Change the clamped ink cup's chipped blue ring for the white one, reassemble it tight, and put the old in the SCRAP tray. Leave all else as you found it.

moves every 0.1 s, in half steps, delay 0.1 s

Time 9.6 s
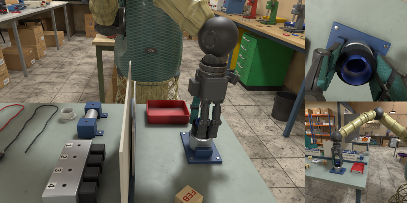C528 R536580376500600499526499403056e452471446

R501500503502400501500
R501500503502394501500
R501500503504392501500e465538474
R501502503504390501500
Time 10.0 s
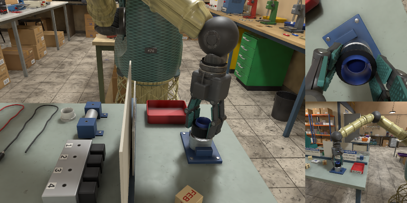C528 R536580376500600499584499445056e444478441

R501502504504390501500
R501502504504392501500
R501502504503392503500
R501502504503392503500
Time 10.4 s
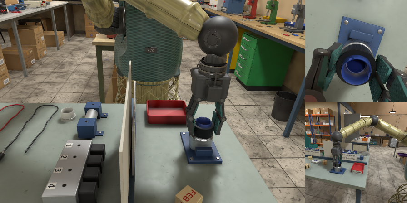C528 R536580376501600499599499513056e439484437

R501500504501392503500
R501500504501392503500e488532487
R501500504501392503500
R501502504501392503500
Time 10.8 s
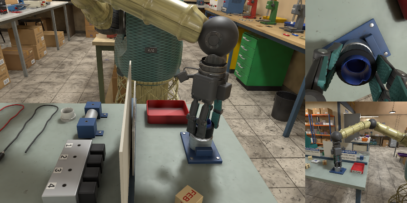C528 R536580376501600500560500580056e434492434

R501502503501390503500
R501502503499390502500
R501502503499392502500
R501500503500392500500
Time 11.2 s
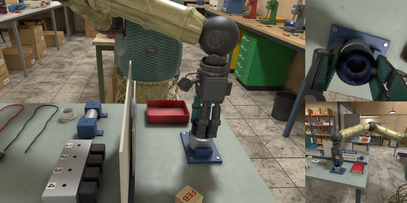C528 R536580376500600500484500599056e431499431

R501500503500392500500
R501500503502392501500
R501500503502392501500
R501500503502392501500
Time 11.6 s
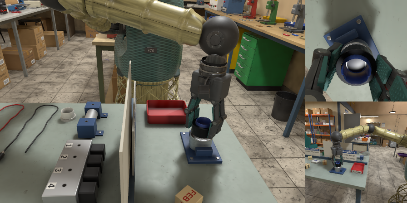C528 R536580376500600500413500550056e429507429

R501500503502398501500
R501502503501436503500
R501502503501476503500
hold
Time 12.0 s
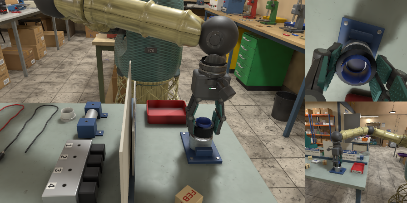C528 R536580376501600500400501495056e428510428

hold
R500500500499498502514
R500500500499506502500
R500498500500544500500
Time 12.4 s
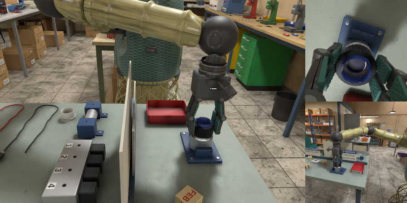C528 R536580376500600500400500493057e428510428

R500498500500584500500
R499498502500604500500
R499500502500608500500
R500500500500606500500
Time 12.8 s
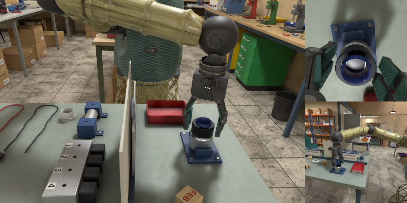C528 R536580376500600500410500544070e429506429

R500500500500606500500
R500500500500606500500e513466511
R500498500500608500500
R500498500500608500500
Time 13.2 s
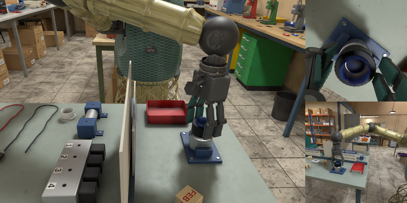C528 R535580376500600500478500598070e432499431

R500498500498606499500
R500500500498606499500
R500498500500606500500
R502500501500606500500
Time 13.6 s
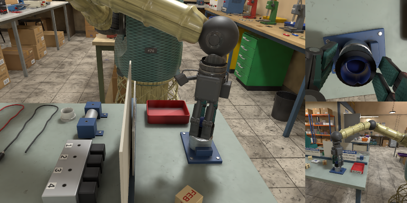C528 R536580376500600500546500589070e434493433

R500500500500606500500
R499500502498608499500
R500498500498608499500
R502498501500606500500e529460519
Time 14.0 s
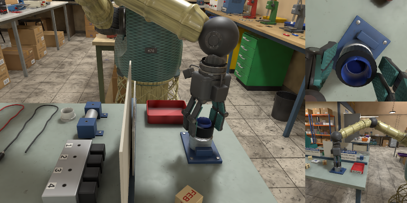C528 R536580376500600500596500528070e438487436

R502500501500606500500
R500500500500606500500
R499498502500606500500
R500498500500606500500
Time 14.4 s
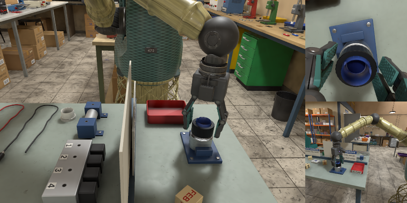C528 R536580376500600500587500451070e444479440

R502500501499606502500e545460527
R502500501499606502500
R500498500498600499500
R498498499498562499500
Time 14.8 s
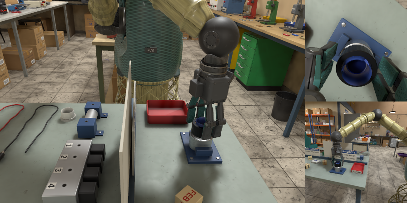C528 R536580376500600500517500401070e455469447

R498498499500522500500
hold
R502500501500500500481
hold
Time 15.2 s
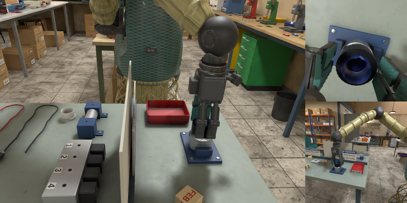C528 R536580376500600500498500400070e456468448

R499500502
hold
R499500502500492500500
R499500502500454500493
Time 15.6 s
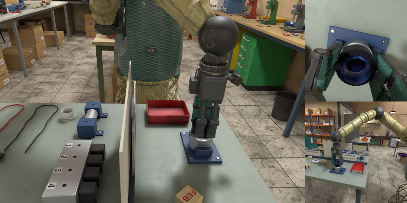C528 R536580376500600500498500400057e456468448

R499500502502414501504
R499500502502396501500
R499500502502392501500
R499500502502392501500e464536476
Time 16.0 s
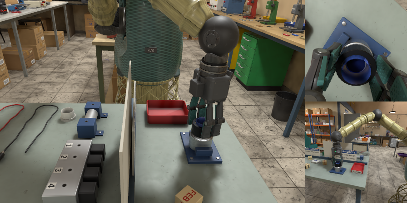C528 R536580376500600499548500412057e449473444

R499500502502392501500
R499500502502392501500
R499500502504392501500
R499500502504392501500
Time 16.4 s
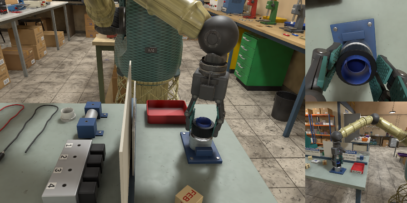C528 R536580376500600499596499473057e442480439

R499500502501394503500
R499500502499394502500
R499500502502392501500
R499500502502392501500
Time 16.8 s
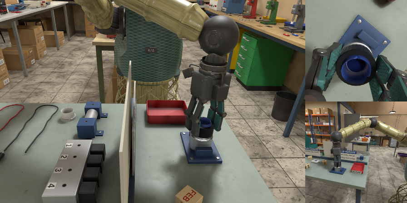C528 R536580376500600500581500559057e435491434

R499500502500392500500
R499500502500392500500e486528491
R499500502502392501500
R499500502502394501500
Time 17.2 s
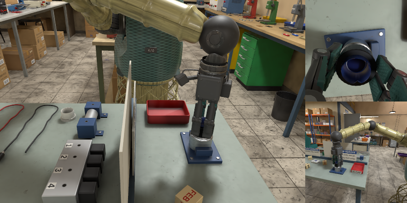C528 R536580376500600500524500597057e433496432

R497500501502394501500
R497500501502392501500
R497500501502392501500
R499500502502394501500
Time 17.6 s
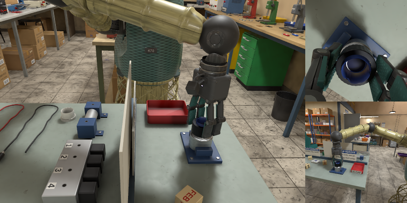C528 R536580376500600500446500584057e430502430

R499500502502394501500
R499500502501392503500
R497500501501400503500
R499500502501438503500
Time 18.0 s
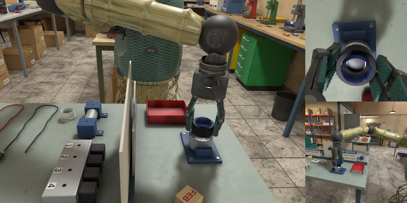C528 R536579376501600500401501511057e428509428

R499500502501478503500
hold
hold
R499500502499500502513
